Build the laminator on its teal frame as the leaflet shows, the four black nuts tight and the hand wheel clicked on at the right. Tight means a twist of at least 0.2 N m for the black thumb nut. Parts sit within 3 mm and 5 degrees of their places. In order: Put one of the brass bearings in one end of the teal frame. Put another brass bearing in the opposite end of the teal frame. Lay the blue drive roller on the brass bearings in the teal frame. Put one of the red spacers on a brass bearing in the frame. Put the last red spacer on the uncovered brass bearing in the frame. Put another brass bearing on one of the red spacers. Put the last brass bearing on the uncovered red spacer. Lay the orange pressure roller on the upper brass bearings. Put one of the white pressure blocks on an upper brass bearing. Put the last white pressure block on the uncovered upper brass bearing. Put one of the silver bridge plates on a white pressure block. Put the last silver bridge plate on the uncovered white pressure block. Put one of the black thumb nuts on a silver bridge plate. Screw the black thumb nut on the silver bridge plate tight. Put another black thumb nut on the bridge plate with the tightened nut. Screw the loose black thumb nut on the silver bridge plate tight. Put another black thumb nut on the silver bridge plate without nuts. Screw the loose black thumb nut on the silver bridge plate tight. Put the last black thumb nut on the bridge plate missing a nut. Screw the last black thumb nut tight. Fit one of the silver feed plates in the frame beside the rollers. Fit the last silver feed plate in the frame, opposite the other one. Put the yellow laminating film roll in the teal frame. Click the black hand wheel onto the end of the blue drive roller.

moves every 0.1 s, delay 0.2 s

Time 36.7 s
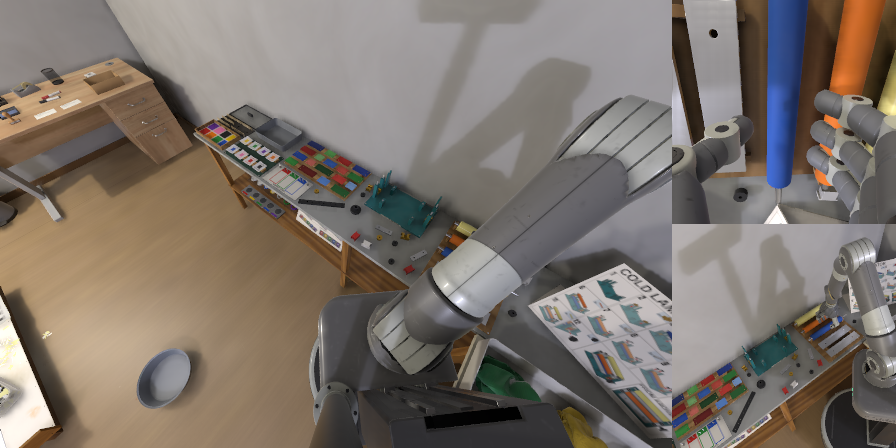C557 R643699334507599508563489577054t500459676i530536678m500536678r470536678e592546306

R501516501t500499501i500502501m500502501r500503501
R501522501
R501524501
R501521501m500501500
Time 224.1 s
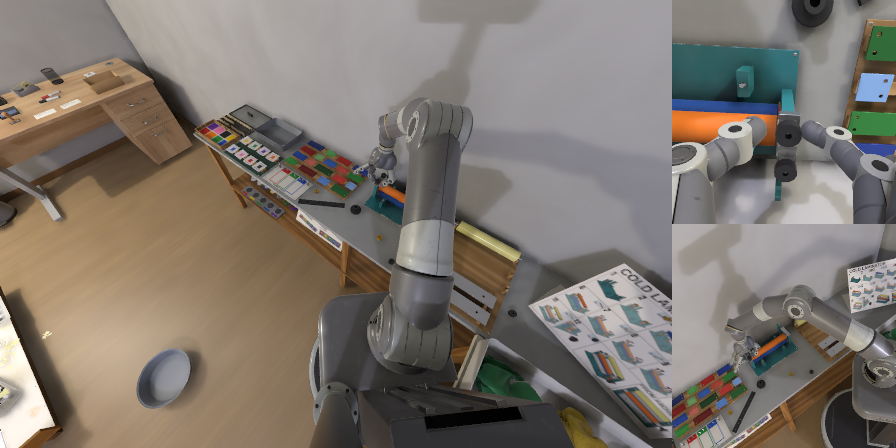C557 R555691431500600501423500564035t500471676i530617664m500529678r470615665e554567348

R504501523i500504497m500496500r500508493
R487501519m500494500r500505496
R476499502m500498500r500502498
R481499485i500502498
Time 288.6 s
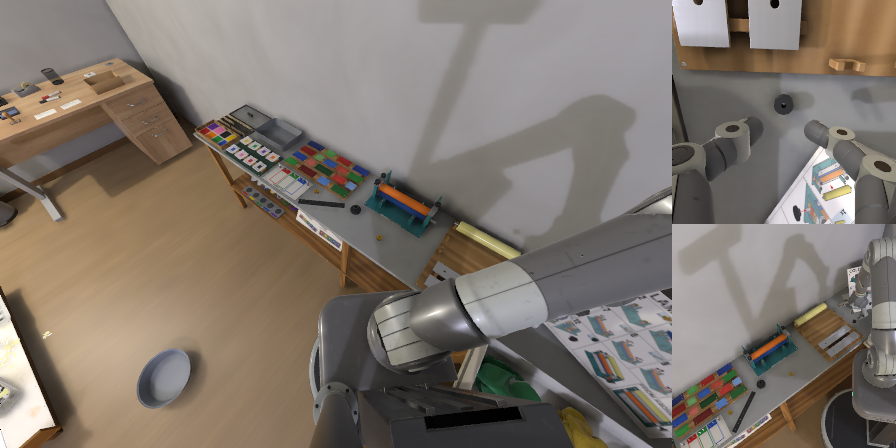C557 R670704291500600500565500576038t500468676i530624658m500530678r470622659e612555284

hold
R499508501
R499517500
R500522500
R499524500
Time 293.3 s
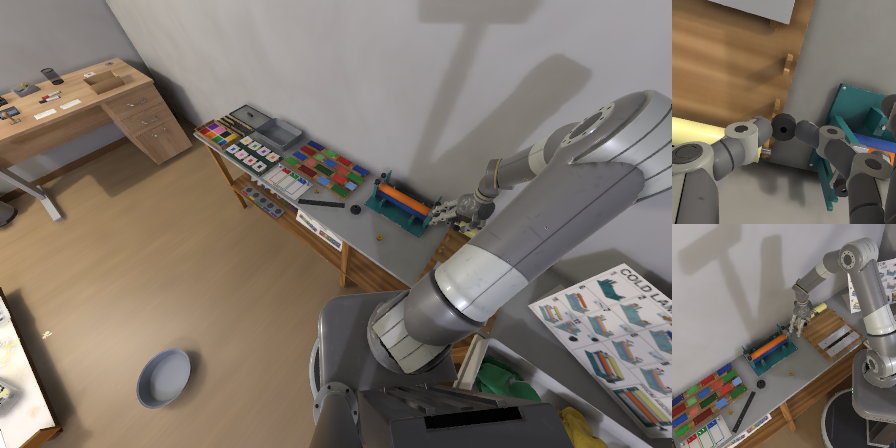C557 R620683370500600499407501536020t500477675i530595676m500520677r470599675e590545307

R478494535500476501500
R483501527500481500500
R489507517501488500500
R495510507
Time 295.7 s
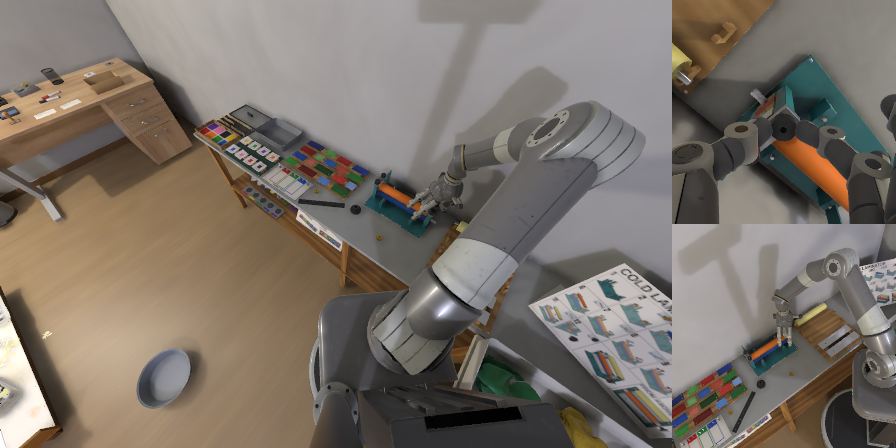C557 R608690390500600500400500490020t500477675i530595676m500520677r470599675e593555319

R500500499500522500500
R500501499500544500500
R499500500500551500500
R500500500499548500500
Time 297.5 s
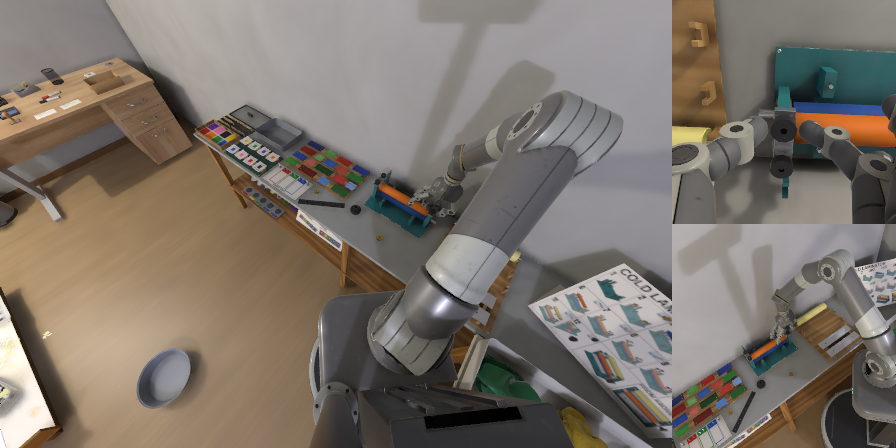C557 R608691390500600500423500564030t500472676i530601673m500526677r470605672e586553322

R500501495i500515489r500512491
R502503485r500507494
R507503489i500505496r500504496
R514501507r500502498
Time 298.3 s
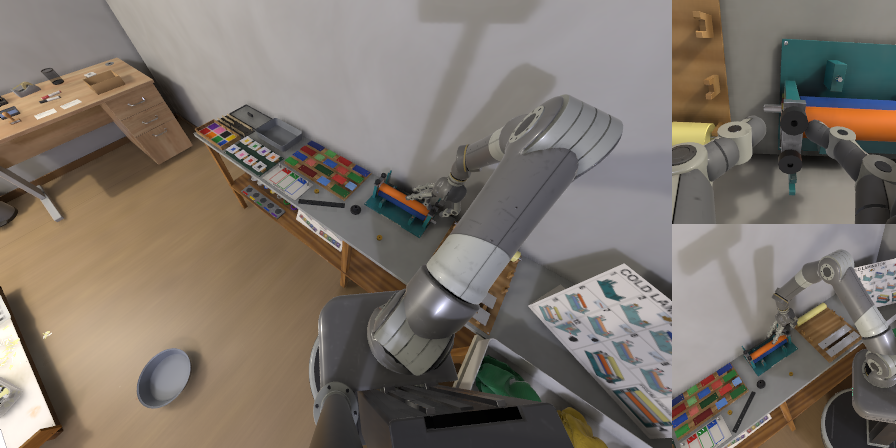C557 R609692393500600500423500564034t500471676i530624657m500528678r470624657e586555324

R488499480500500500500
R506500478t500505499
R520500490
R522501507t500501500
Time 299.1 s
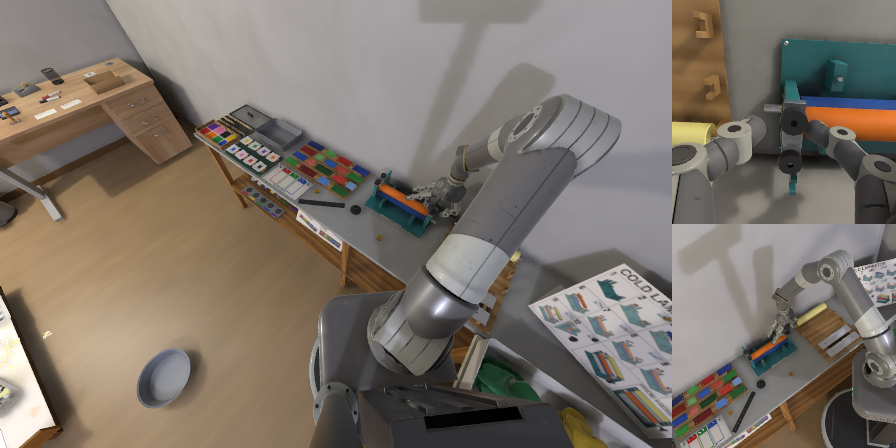C557 R610692393500600500423500564035t500470676i530624657m500528678r470624657e586555324

R488500480
R506500478t500505499
R520500490
R523501508t500501500
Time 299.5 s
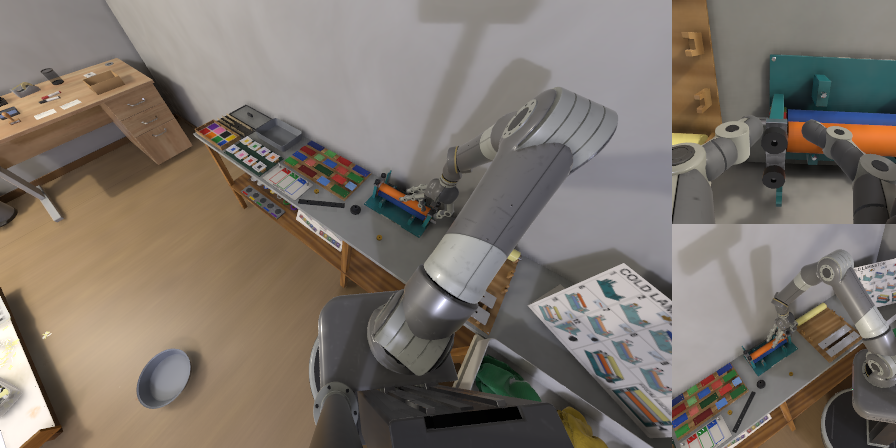C557 R606691387501600500423501564035t500469676i530624657m500527678r470624657e585551322

R511500520i500501499
R494500522
R480500510m500496499
R477499492
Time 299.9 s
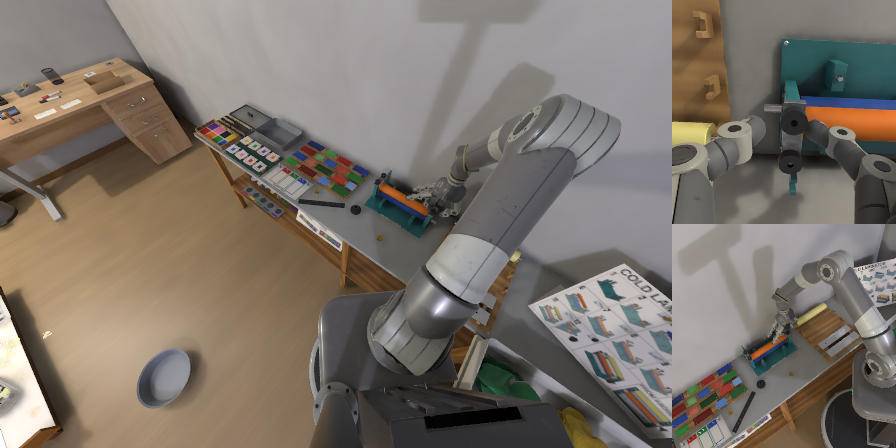C557 R610692393500600500423500564035t500470676i530625657m500528679r470624657e586555324

R488500480m500499500
R506500478t500505499
R520500490
R522501507t500501500
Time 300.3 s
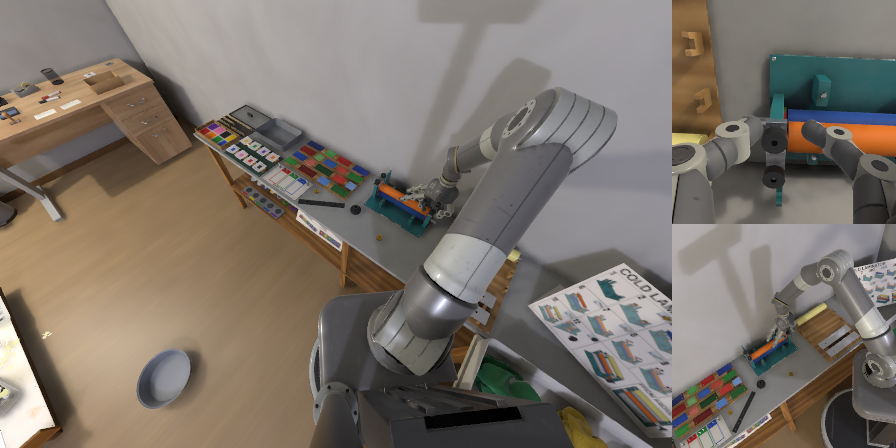C557 R606691387501600500423501564034t500469676i530625656m500527678r470624657e585551322

R511500520m500499500
R494500522m500495499
R480500511m500496499
R477499492m500499499
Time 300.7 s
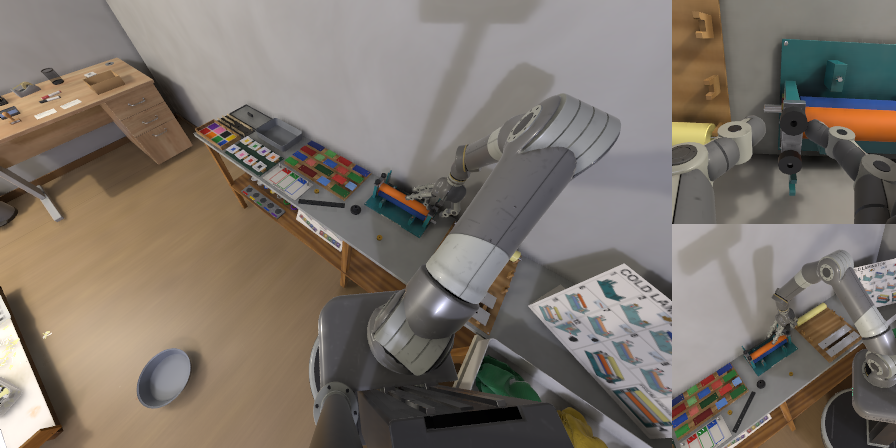C557 R609692393500600500423500564035t500470676i530625656m500528679r470624657e586555324

R489500480t500502499
R506500478
R520500490t500503499
R522500507
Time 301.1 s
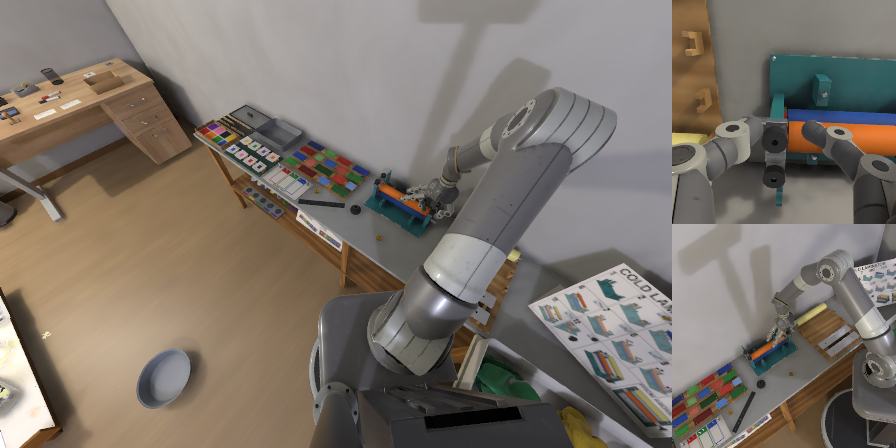C557 R607691387501600500423501564035t500469676i530625656m500527678r470624657e585551322

R510500520
R494501522m500494499
R480501510
R477499492m500499500
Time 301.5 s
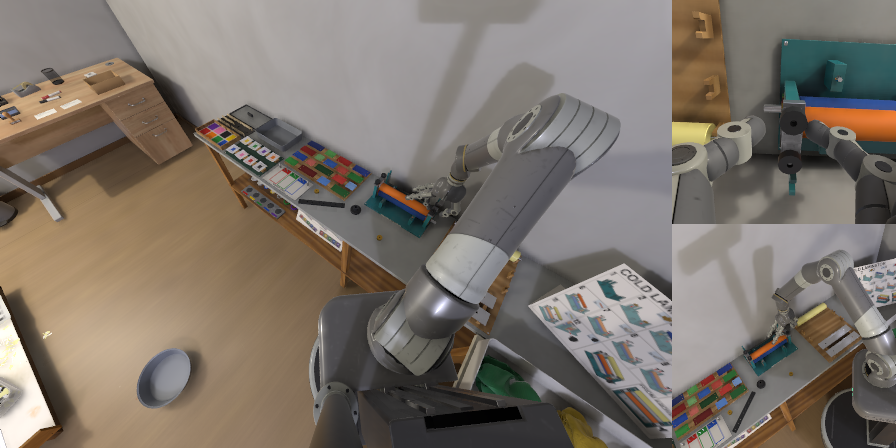C557 R609692393500600500423500564035t500470676i530625656m500528678r470624657e586555324

R489499480e499489489
R506500479
R520500490
R521500508
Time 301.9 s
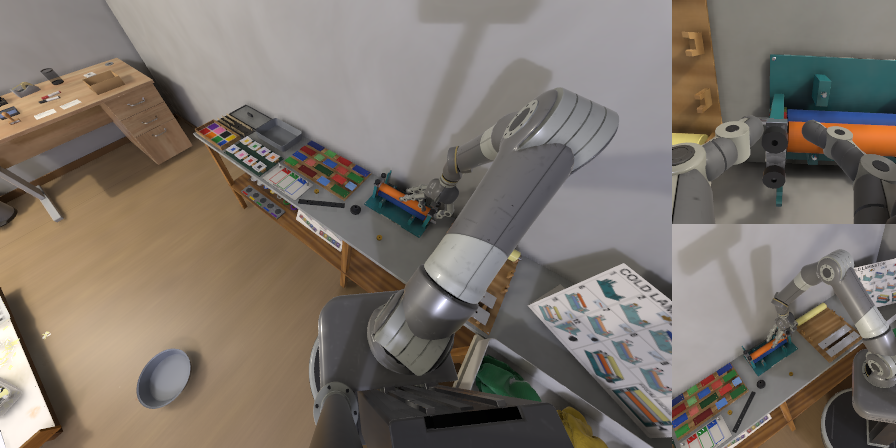C557 R607692387501600500423501564035t500470676i530625656m500527678r470624657e586551322

R510500520
R494500522m500494499
R480500510
R477499492m500499500
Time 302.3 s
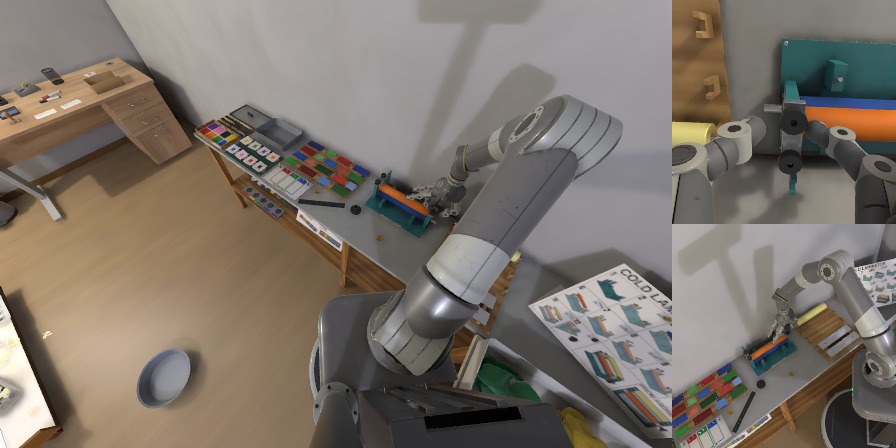C557 R609692393500600500423500564035t500470676i530625656m500528678r470624657e587555324

R488500480
R506500478
R520500490
R522500508
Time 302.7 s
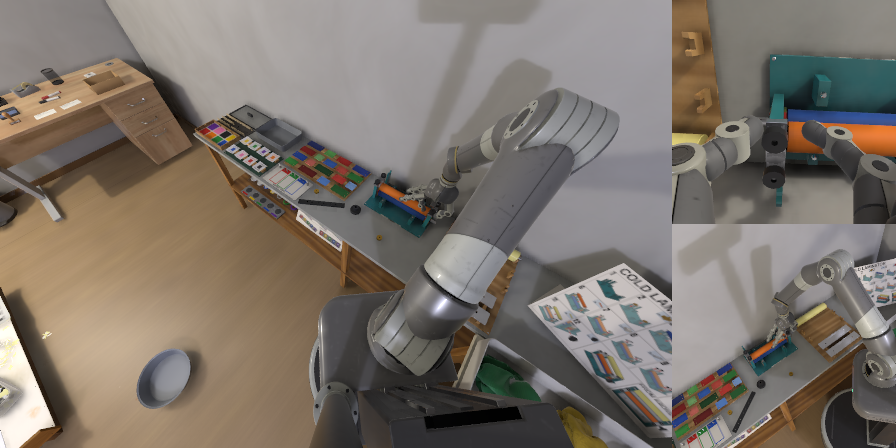C557 R606691387501600500423501564035t500470676i530625656m500527678r470624657e585551321

R511500520
R494501522m500494499
R480501511
R477499492m500499500
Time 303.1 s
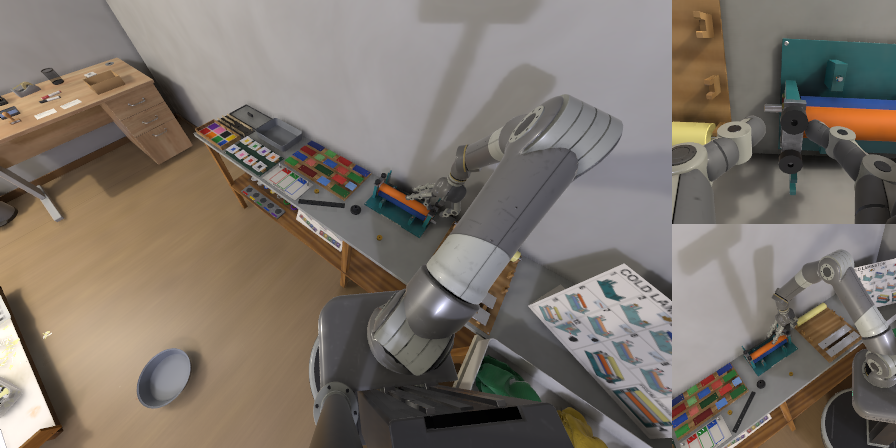C557 R610692393500600500423500564035t500470676i530625656m500528678r470624657e586555324

R488499480
R506500478
R516500484
R510500492
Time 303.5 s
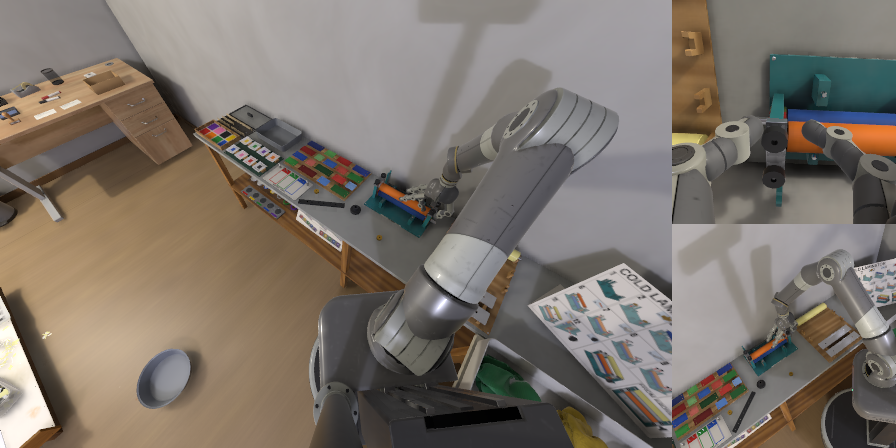C557 R607692387501600500423501564035t500469676i530625656m500527678r470624657e585551322

hold
Rm500497499
Rm500497499
Rm500496499
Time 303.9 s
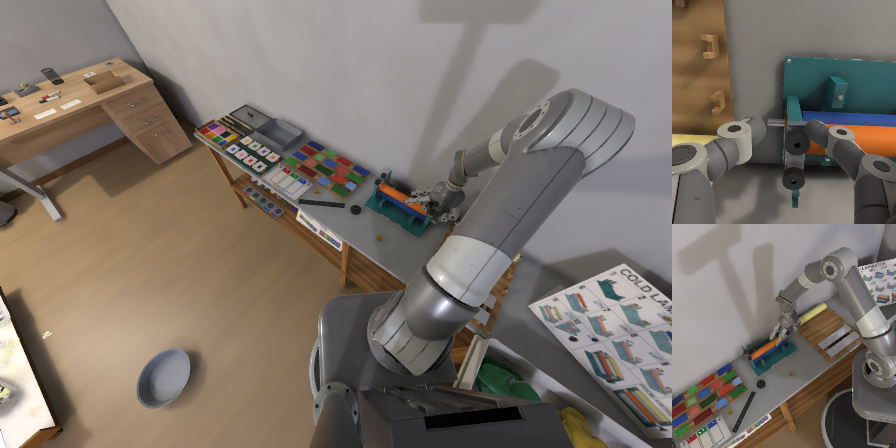C557 R609692385500600500423500564036t500470676i530625656m500530679r470624657e586551320

R501500501
R508500510
R513500519m500495498
R503500523
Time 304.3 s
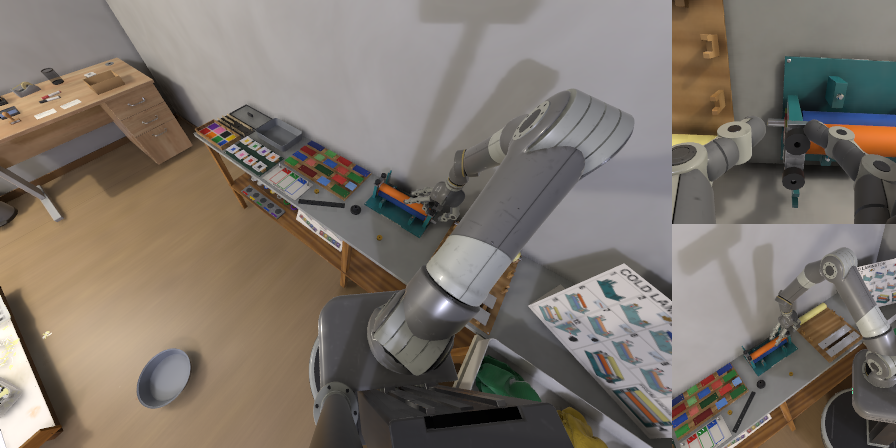C557 R610692387500600500423500564037t500470676i530625656m500531679r470624657e587552321

R486500519m500492498
R477499502m500498500
R481499485m500501501
R497500478m500503501
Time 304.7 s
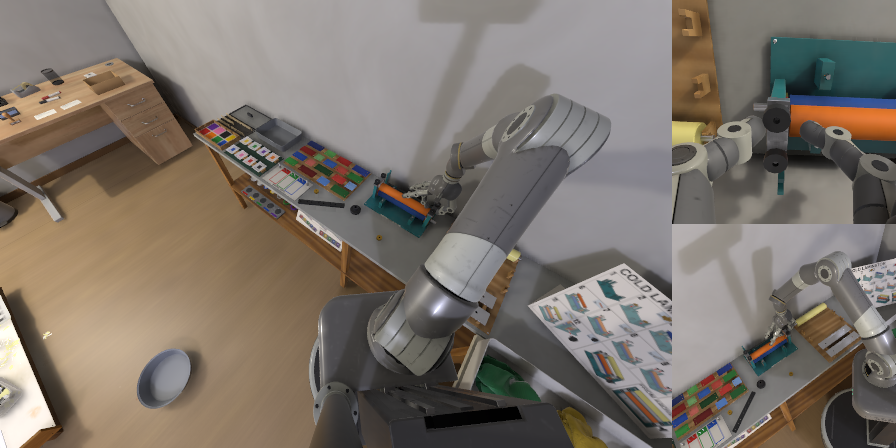C557 R607692393501600500423501564035t500467677i530625656m500525677r470624657e585554324

R515500481t500505499
R523501498
R518501515t500501500
R503500522
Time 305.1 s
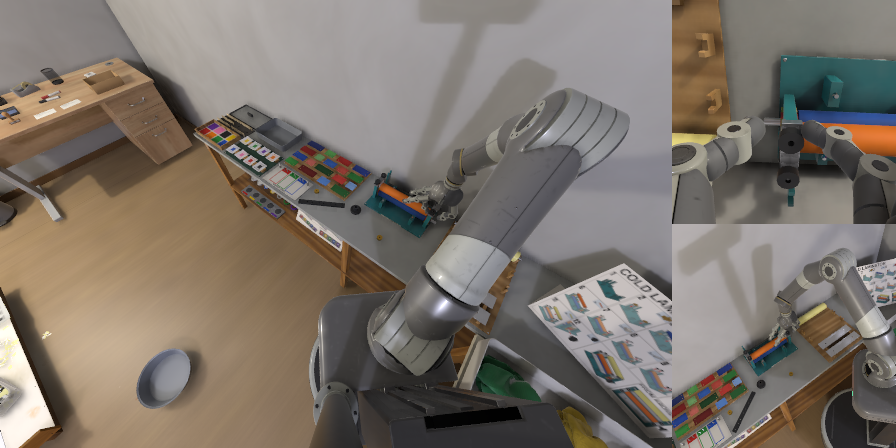C557 R609692387500600500423500564038t500471676i530625656m500531679r470624657e587552322

R485500518m500494499
R477499502
R481499485m500499500
R496500478
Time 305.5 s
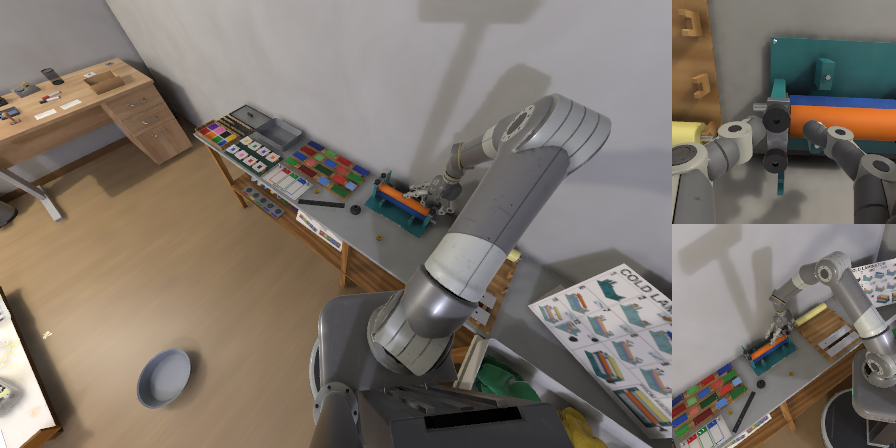C557 R607692393501600500423501564037t500467677i530625656m500527678r470624657e585554324

R514500481t500505499
R523500498t500502499
R519500515
R503500522
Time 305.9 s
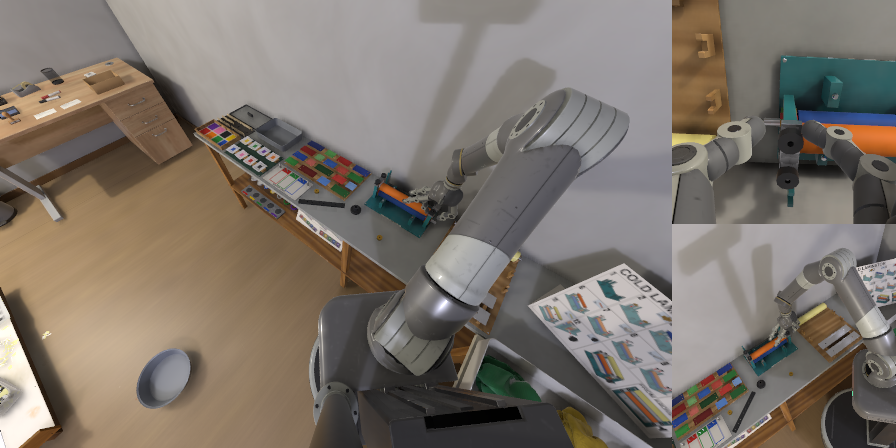C557 R609692387500600500423500564037t500471676i530625656m500531679r470624657e586552322

R485501519t500499500m500494498
R477500502m500498499
R482499485
R497500478t500504500
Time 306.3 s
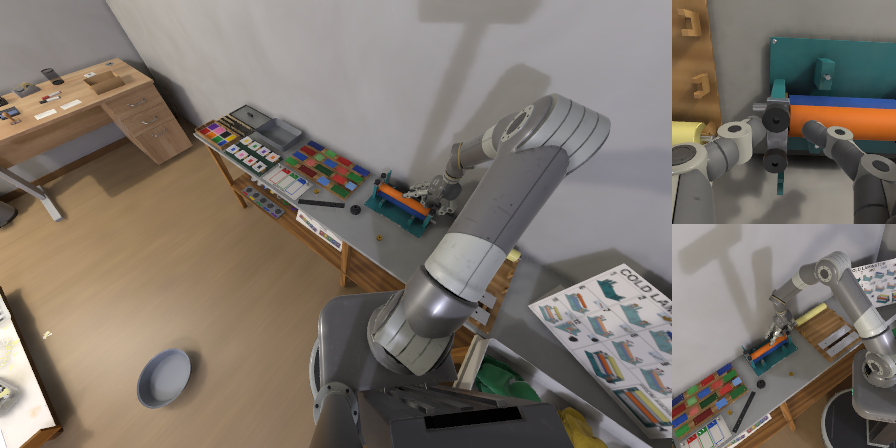C557 R607692393501600500423501564037t500467676i530625656m500527678r470624657e585554324

R514500481t500505499
R522500498
R518500515t500501500
R503500522m500496500
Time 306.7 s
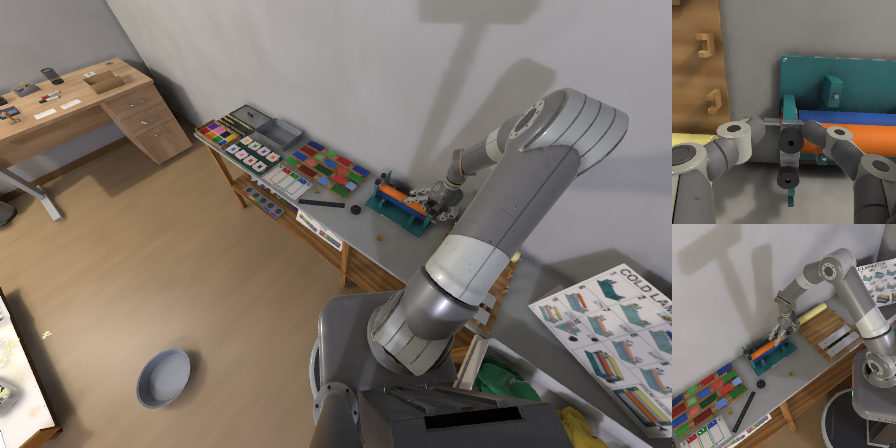C557 R609692387500600500423500564037t500470676i530625656m500531678r470624657e586552322

R486501518m500494499
R478500502m500498500
R481499485
R496500478
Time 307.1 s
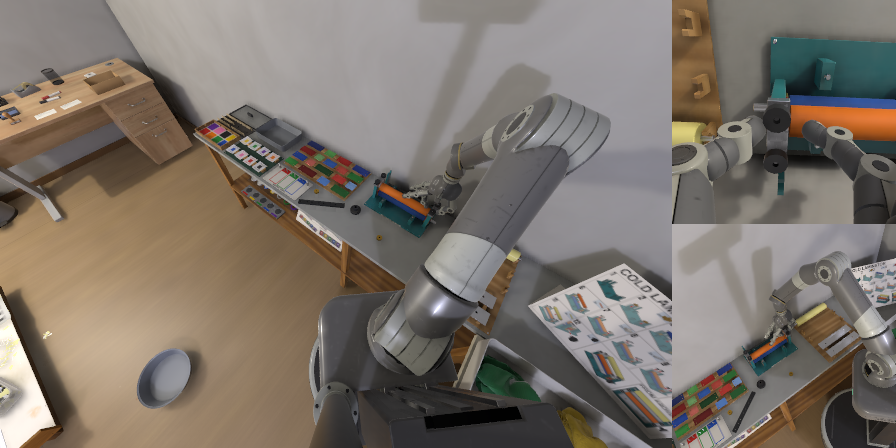C557 R607692393501600500423501564037t500467677i530625656m500527678r470624657e585554325

R514500482t500505499
R523500498t500502499
R518500515
R503500522
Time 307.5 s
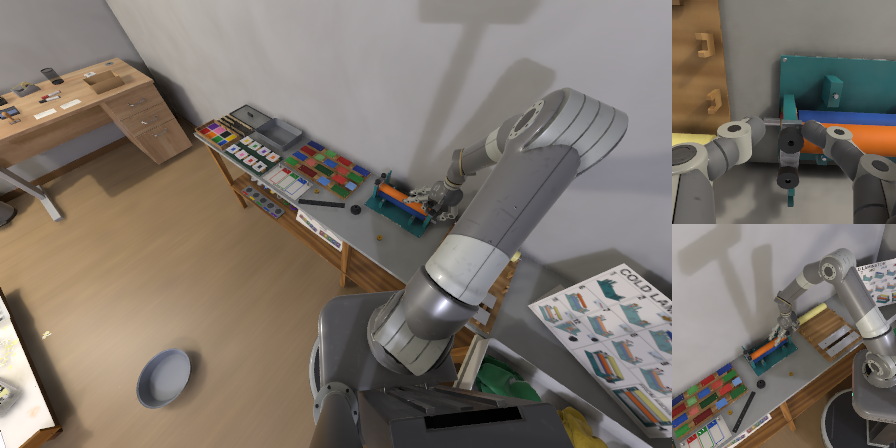C557 R609692387500600500423500564037t500471676i530625656m500531679r470624657e586552322

R485501518m500494498
R478500502m500498499
R482499485
R496500478m500501501
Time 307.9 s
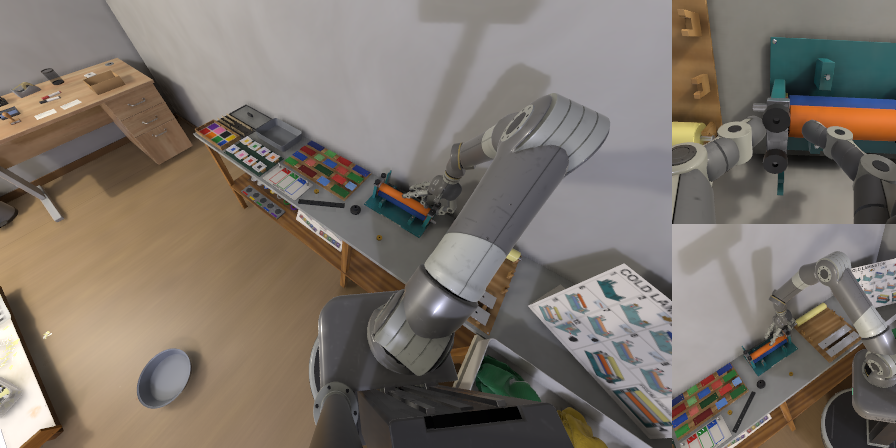C557 R607692393501600500423501564036t500467676i530625656m500527678r470624657e585554325

R514499481
R522500498t500502500
R518500515
R503501522m500496499
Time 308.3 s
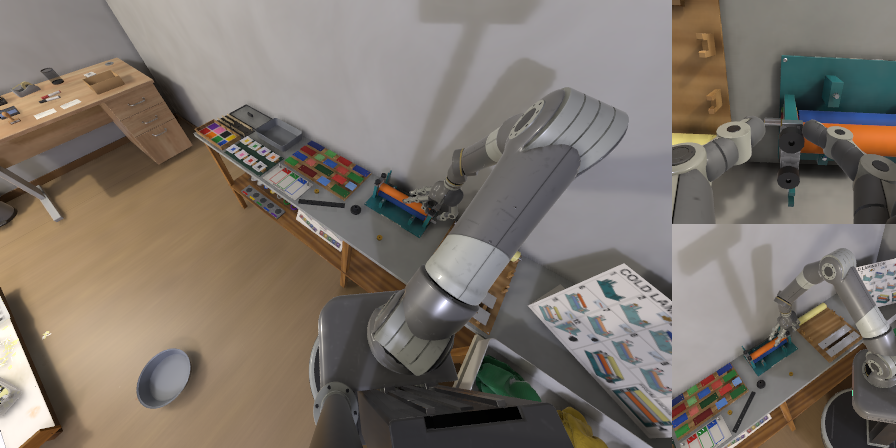C557 R609692387500600500423500564038t500470676i530625656m500531679r470624657e586552322

R485501519m500493498e496506510
R477500502m500497499
R482499485t500499500m500499500
R496499478t500503499m500501500
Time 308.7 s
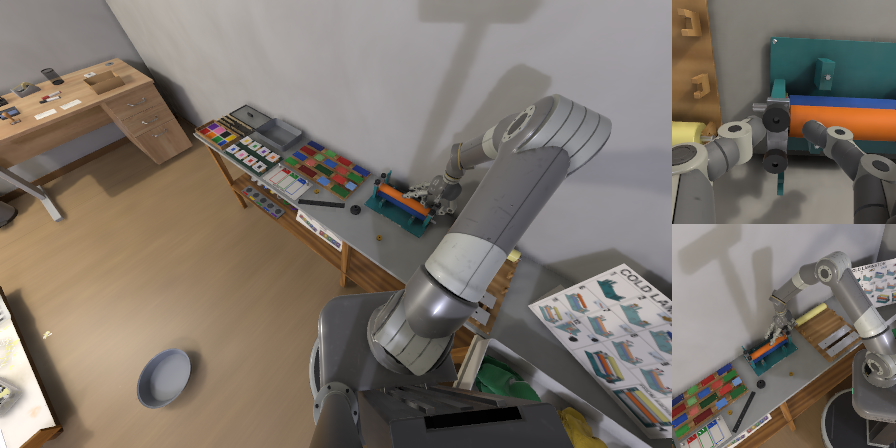C557 R607692393501600500423501564036t500467676i530625656m500527678r470624657e585554324

R513499482t500504499
R522500498
R519501514t500501500
R503501522
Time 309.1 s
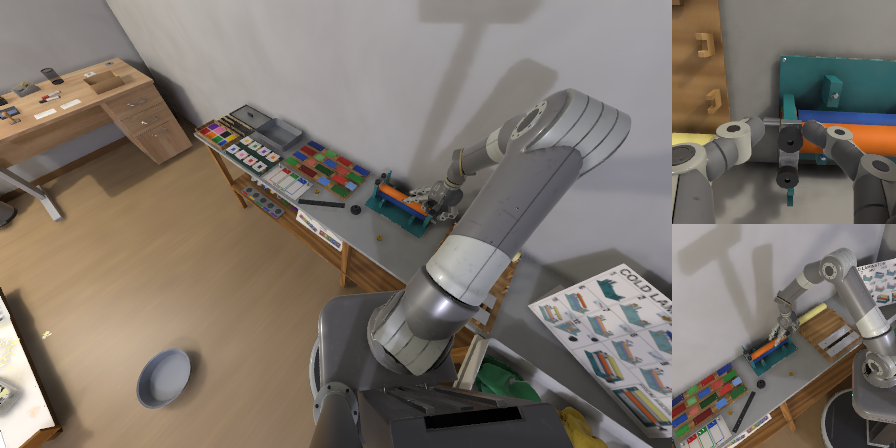C557 R609692387500600500423500564038t500470676i530625656m500531678r470624657e587552321

R485501519m500493499
R477499502m500497500
R481499485m500499500
R496500478
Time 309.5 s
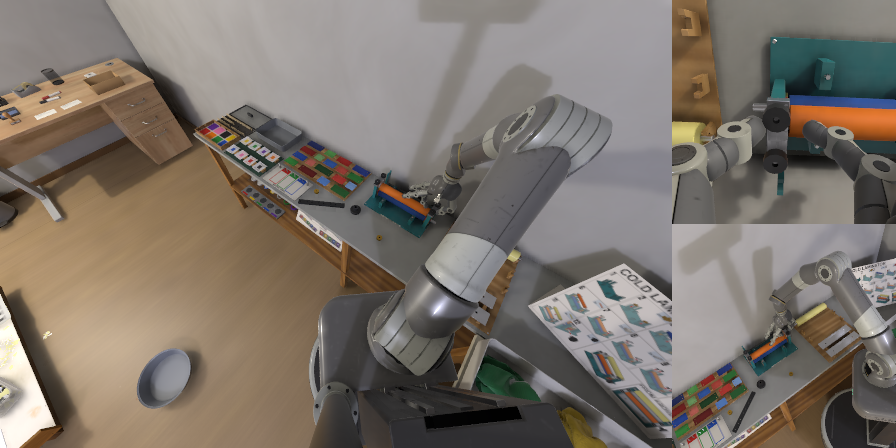C557 R607692393501600500423501564037t500467677i530625656m500527678r470624657e585554324

R514500482t500505499
R523500498t500502500
R519500514
R503500522
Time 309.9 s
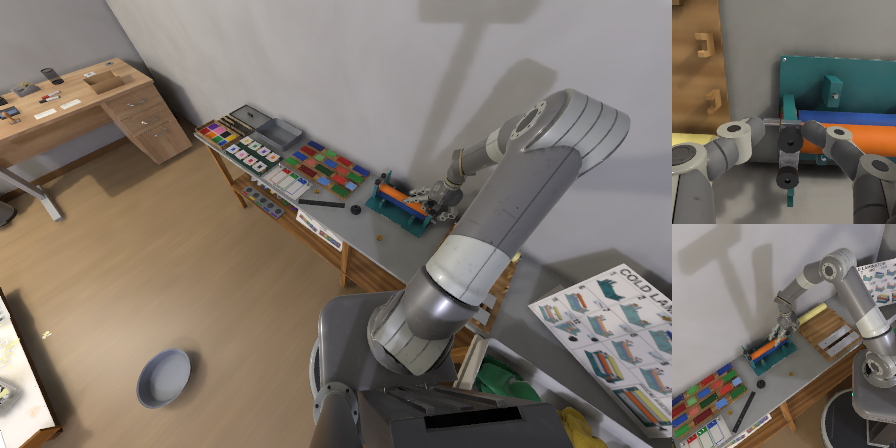C557 R609692387500600500423500564038t500470676i530625656m500531679r470624657e587552321

R486501520m500494499
R485500512
R494499504m500499500
hold
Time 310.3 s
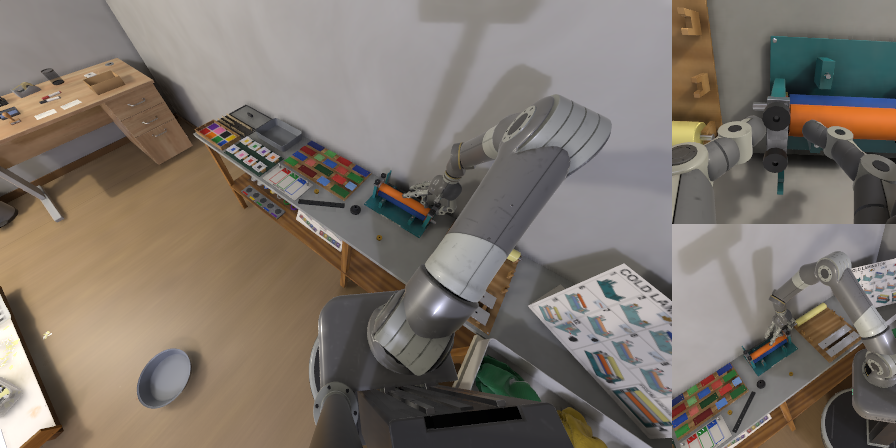C557 R608692394501600500423501564036t500468677i530625656m500527678r470624657e586555325

Rt500503499
R497500499t500504499
R490500490
R486500481t500505498
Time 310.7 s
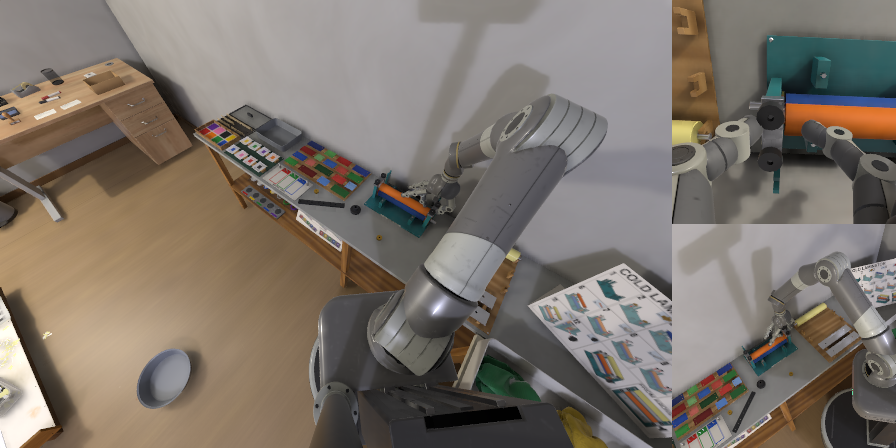C557 R607692395501600500423501564036t500467677i530625656m500527678r470624657e586555325

R497499477t500506498
R513499481t500507498
R523500498t500502500
R519501515t500499501
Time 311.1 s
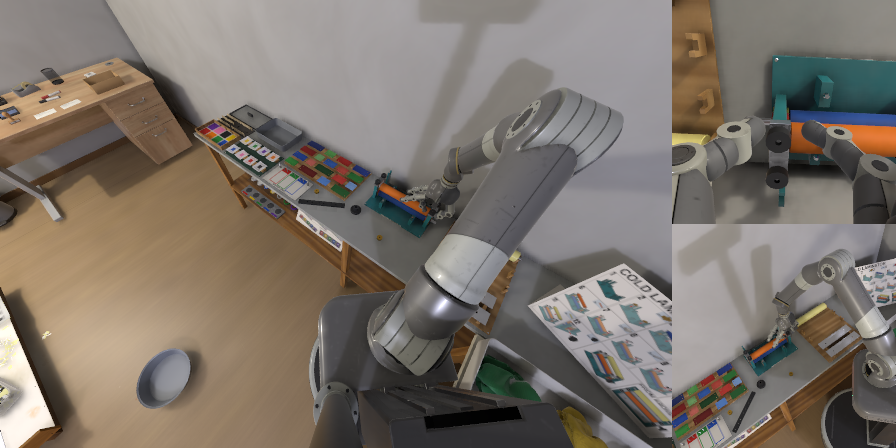C557 R608691386501600500423501564032t500472675i530625656m500527678r470624657e586551321

R503501523t500498501
R485501519m500494499
R477499501m500498499
R481499484
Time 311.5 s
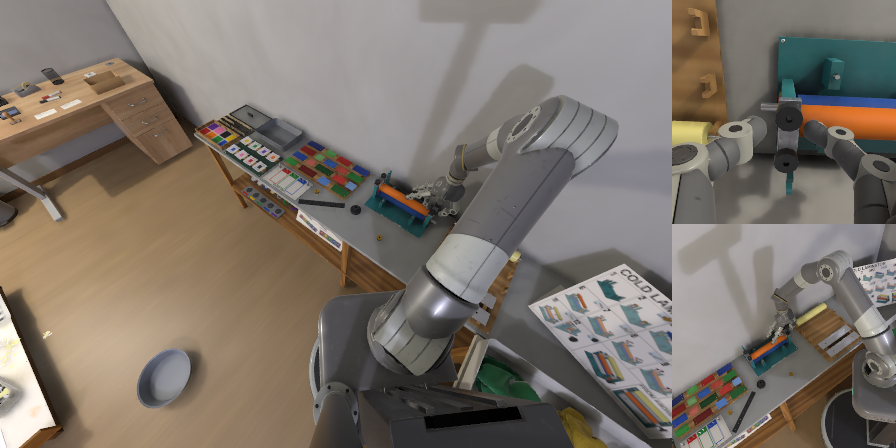C557 R608692393500600500423500564033t500471676i530625656m500528678r470624657e586555325

R496500478
R514500482t500505499
R523500498t500502499
R518500514
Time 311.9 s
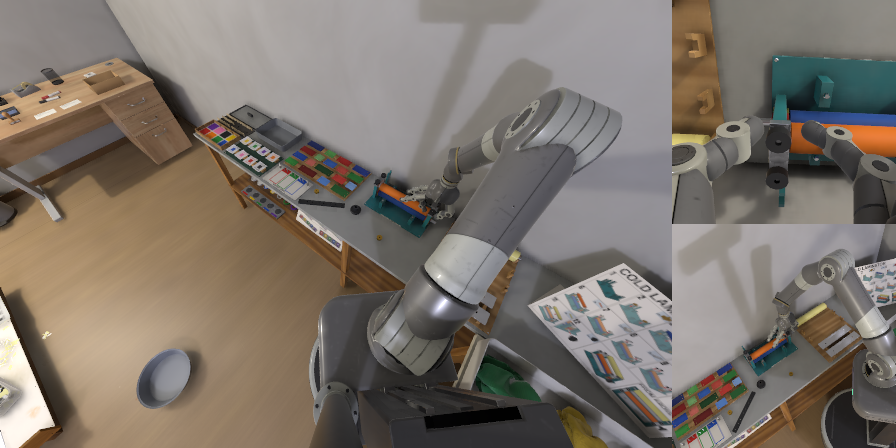C557 R608692386501600500423501564034t500470676i530625656m500527678r470624657e586551321

R503500522m500496500
R486501519m500494499
R478500502m500498500
R481499486
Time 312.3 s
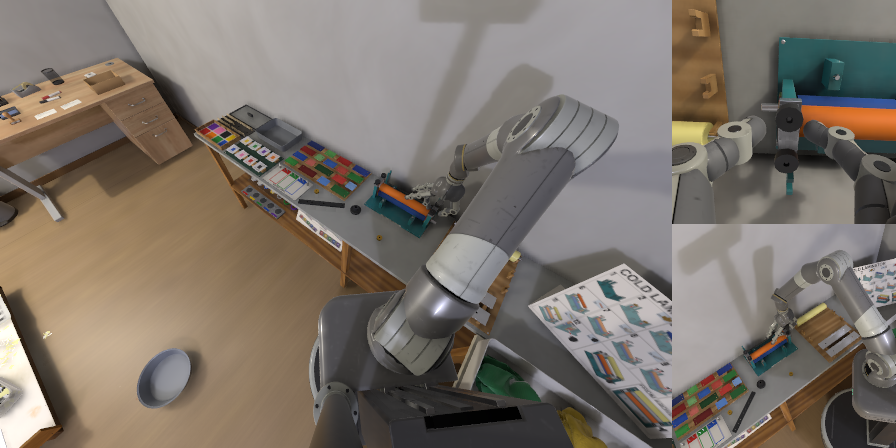C557 R608692393500600500423500564034t500471676i530625656m500528678r470624657e586555325

R494500486
R510499496500498501500t500505499
R513500501501489503500
R507501500502478505500t500501500
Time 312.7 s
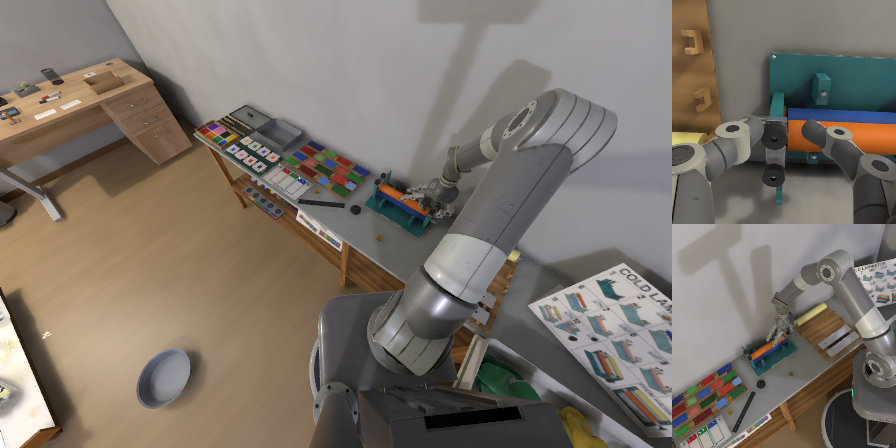C557 R607691390500600500422500563034t500470676i530625656m500527678r470624657e586553323

R502500499503474506500
R500500500503475506500
R501501500502485504500
hold
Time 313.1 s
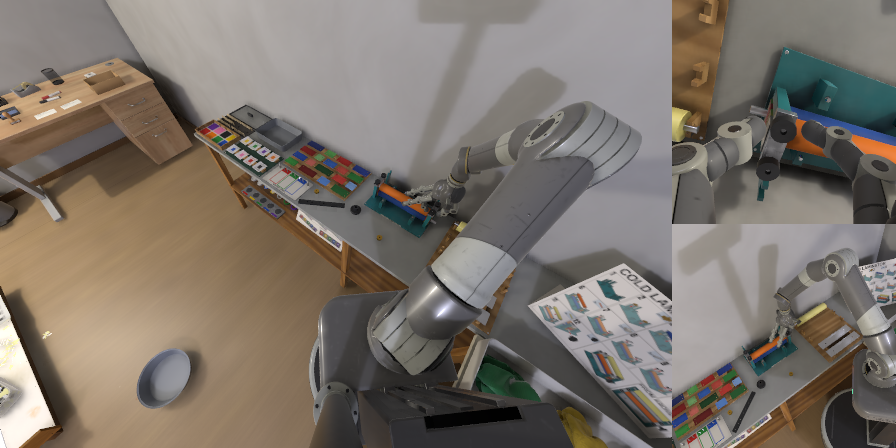C557 R608692390492600502405492531033t500471676i530625656m500527678r470624657e594556318

hold
R499499500500500500500
hold
hold
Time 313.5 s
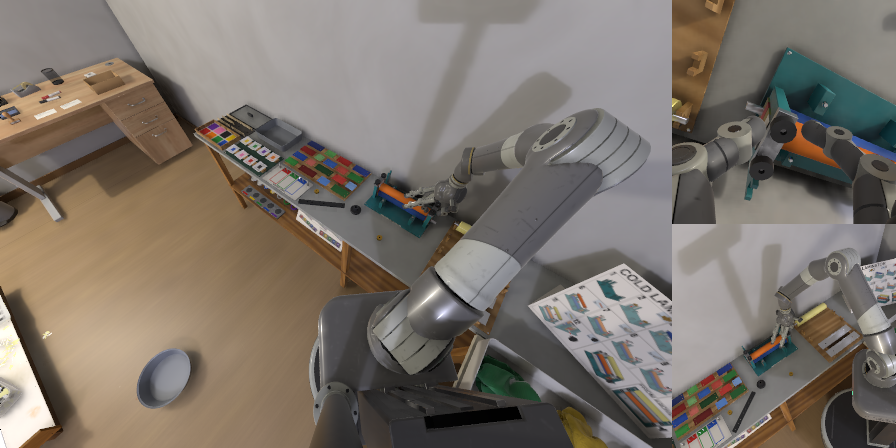C557 R608692390490599502404490527033t500471676i530625656m500527678r470624657e596557317

R500500500t500503500m500496500
Rt500507500m500493500
Rt500506498i500497503m500490497r500498502
Rt500502500i500499500m500498500r500501500
Rt500503501
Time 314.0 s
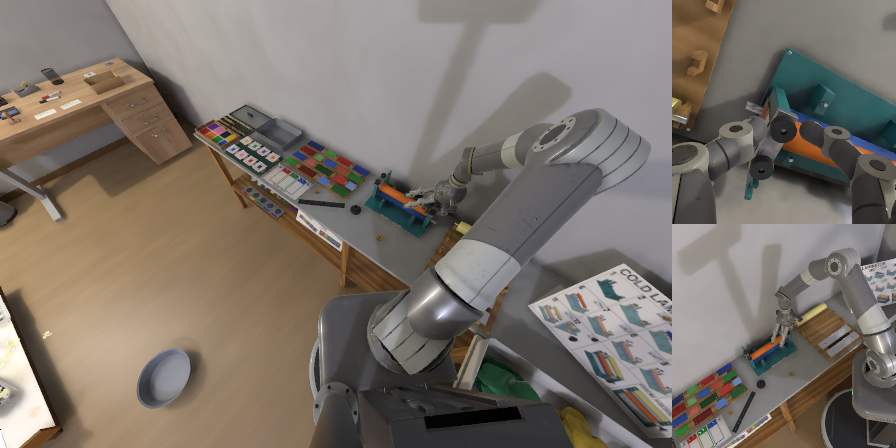C557 R608692390490599502404490527025t500474675i530625656m500522678r470624657e596557317

Rt500508498i500498501m500487496r500498502
Rt500518493i500496504m500471487r500494505
Rt500525488i500495505m500460478r500492507
R500500500500501500500i500492506m500462479r500492506
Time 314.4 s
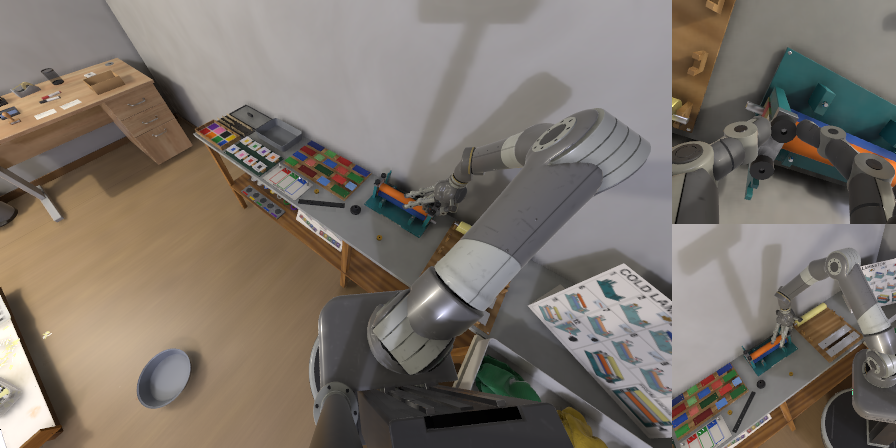C557 R608692390490599502404490527019t500477675i530623658m500520678r470623658e596557317

R500499500500508500500t500525489i500492506m500462480r500492506
R500499500500515500500i500492506r500492506
R500499500500517500500t500525489i500492505m500461479r500492505
R500499499500517500500i500492505r500493504
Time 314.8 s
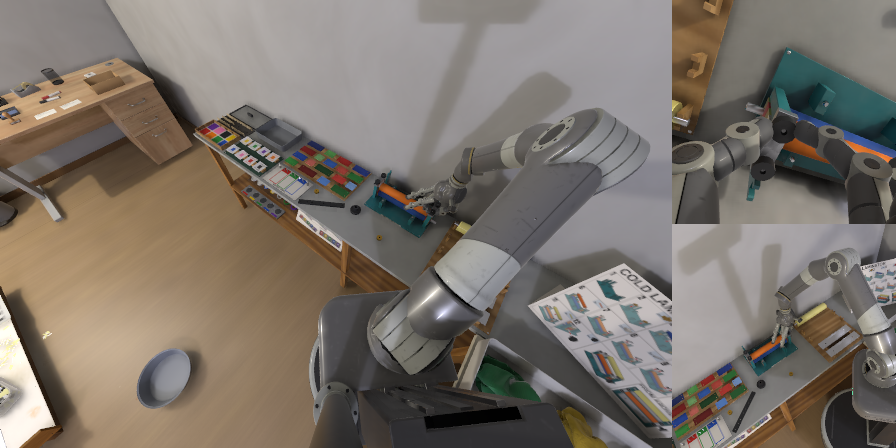C557 R608692390490599503407490535017t500478675i530614665m500519677r470613666e595556318

R500499500500518500500i500492505
R500499500500518500500i500492505r500494503
R500499499500518500500i500492504r500493504
R500499499500517500500
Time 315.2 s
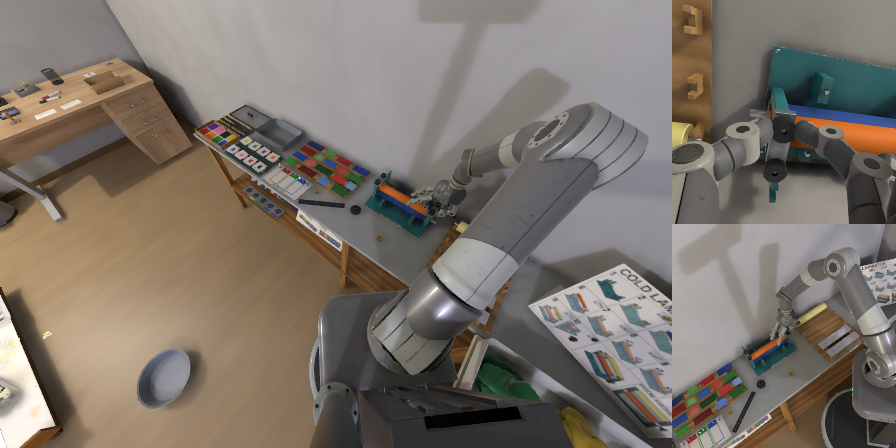C557 R608692390492600505419490558017t500478675i530604672m500519677r470605671e592554318

R500499500500513500500i500495502r500495502
R500499500500508500500
R500499500500506500500
R500499500500506500500i500498501r500498501
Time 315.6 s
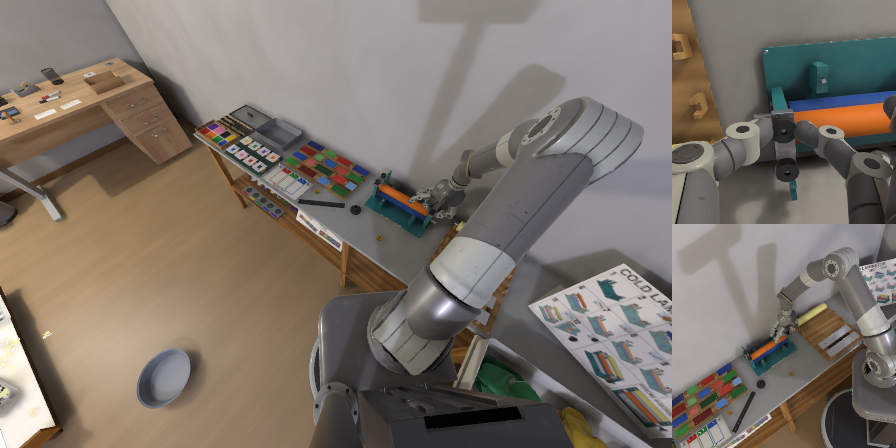C557 R608692390493600507434490574017t500478675i530597675m500519677r470597675e590553319

R500499500500507500500
R500499500500507500500
R500499499500507500500
R500499499500507500500
